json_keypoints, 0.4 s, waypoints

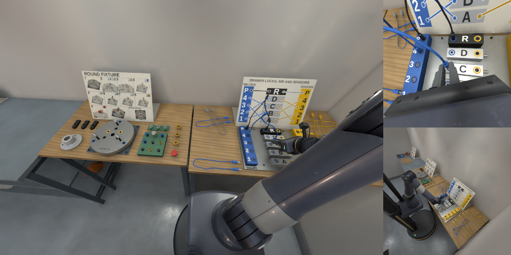R 416 -256 88, 63 22 -75, 33 -94 0, 12. Base. Camera 16 157 663, 63 4 -78, 6 -100 0
{"arm": {"points": [341.0, -281.4, 177.8, 410.9, -240.5, 87.8, 421.4, -270.5, 88.0]}, "base": [0.0, 0.0, 0.000]}

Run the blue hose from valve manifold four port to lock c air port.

{"arm": {"points": [342.0, -284.0, 165.6, 414.6, -247.8, 76.6, 421.2, -266.7, 76.5]}}
